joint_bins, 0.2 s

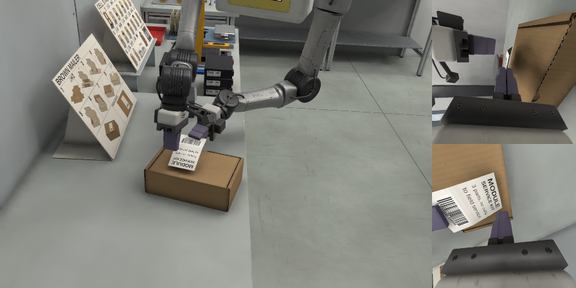R joints 33 -6 -21 78 3 -99 -73, 592 -61 156, 21 1 -98, 97 8 21, 0. L joints -2 -6 -35 93 -67 -31 -25, 489 -34 134, 98 -13 -17, -17 -1 -98, 0. Torso joints 460. Base. Camera 1438 373 762, -80 -29 -53, -37 93 5

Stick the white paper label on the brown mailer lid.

128 121 123 115 123 138 134 0 128 127 130 118 112 133 146 0 128 128 128 128
